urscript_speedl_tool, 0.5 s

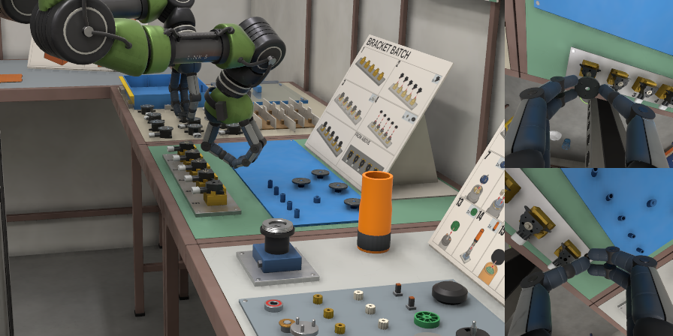R -22 431 1490, 13 99 5, 94 -11 -32, 0, tips 0 -7 129, 12 8 132, -12 5 130. L -135 393 1781, 0 100 3, 43 2 -90, 30, tips 0 23 146, 12 -24 146, -12 -24 146. Base. Camera 1311, 0 28 96, 100 -2 0

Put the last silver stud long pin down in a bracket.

speedl(in_tool([-0.022, -0.040, 0.029, 0.06, -0.24, 0.25]), a=5) # right
rq_move(255) # right
set_thumb([0.000, 0.000, 0.000]) # right
set_index([0.000, 0.000, 0.000]) # right
set_middle([0.000, 0.000, 0.000]) # right
speedl(in_tool([0.000, 0.000, 0.000, 0.00, 0.00, 0.00]), a=5) # left
rq_move(225) # left
set_thumb([0.000, 0.000, 0.000]) # left
set_index([0.000, 0.000, 0.000]) # left
set_middle([0.000, 0.000, 0.000]) # left
set_base([0.000, 0.000, 0.000])
